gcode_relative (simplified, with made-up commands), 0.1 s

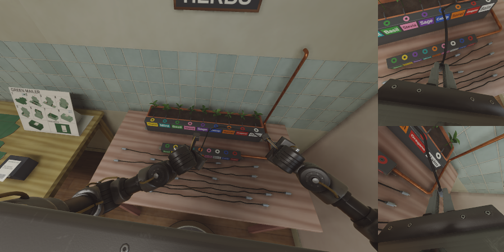R 536 -348 201, 69 -25 -68, 54 -44 72, 11. L 449 10 194, 56 -23 -80, -48 -87 -9, 11. Base. Camera 126 9 803, 62 8 -78, 12 -99 0

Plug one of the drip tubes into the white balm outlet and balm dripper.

T1 G91 G1 X26.1 Y4.4 Z1.0 A4.8 B-2.9 C0.1 S0.0
T2 G91 G1 X17.7 Y-18.2 Z-2.6 A-1.3 B-0.8 C1.5 S0.1
